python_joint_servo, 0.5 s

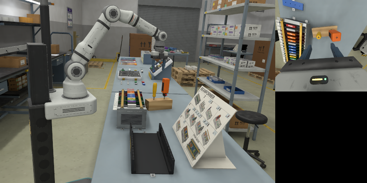R joints 4 28 87 0 66 93, 631 -37 299, 0 1 -100, 99 -12 0, 66. Torso joints 594. Base. Camera -250 -1379 549, 46 85 -26, 88 -46 5
arm.servo_j([0.067, 0.484, 1.513, 0.007, 1.147, 1.622])
arm.gripper.move(0.066)
torso.move(0.594)
base.move(0.000, 0.000, 0.000)

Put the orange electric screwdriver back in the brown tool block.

finish()
